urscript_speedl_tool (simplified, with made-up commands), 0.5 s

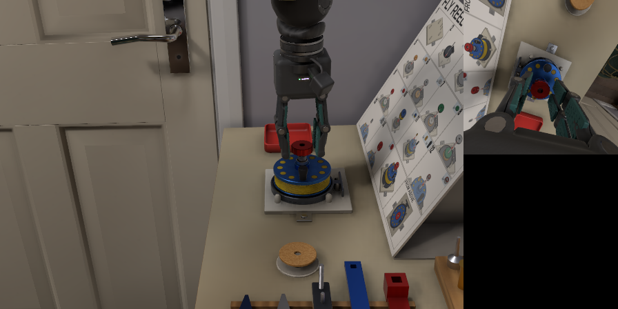R 87 452 861, 0 100 0, -100 0 -2, 41. Camera 548, -3 48 88, 100 6 0

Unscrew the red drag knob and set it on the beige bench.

speedl(in_tool([0.000, 0.000, -0.001, 0.00, 0.00, 0.45]), a=5)
rq_move(195)
